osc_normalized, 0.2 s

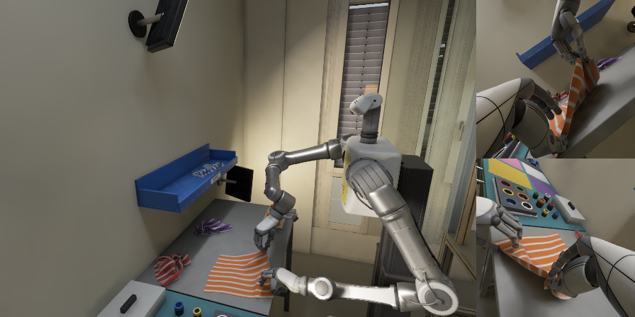R 440 156 108, 0 0 -100, 74 68 0, 0, tips 19 50 134, 24 66 134, 7 59 136, -11 58 132. L 389 294 35, 63 -11 -77, -76 13 -64, 38, tips 14 -24 134, 25 -77 136, 6 -78 135, -11 -78 131. Base. Camera 216 1178 831, 31 -91 -28, -95 -32 -1

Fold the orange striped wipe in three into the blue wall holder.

[0.000, 0.000, 0.000, 0.000, 0.000, 0.000, 1.00, 0.000, 0.000, 0.000, 0.000, 0.000, 0.000, 0.000, 0.000, 0.000, 0.000, 0.000, 0.000, 0.000, 0.000, 0.000, 0.000, 0.000, 0.000, 0.33, 0.000, 0.000, 0.000, 0.000, 0.024, -0.006, 0.000, 0.013, 0.000, 0.000, 0.012, 0.003, 0.000, 0.000, 0.000]
